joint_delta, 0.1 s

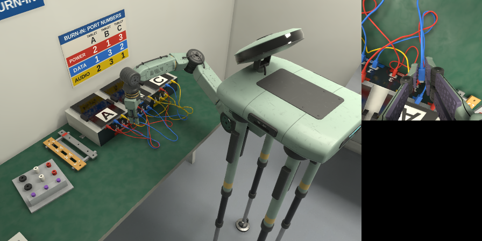R joints 10 113 -79 99 114 -96 54, 570 336 146, 0 1 -100, -63 78 1, 12. Torso joints 594. Base. Camera -386 883 1125, 55 -49 -67, -65 -76 1

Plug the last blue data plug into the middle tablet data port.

R573498512527504493551489 B500500500
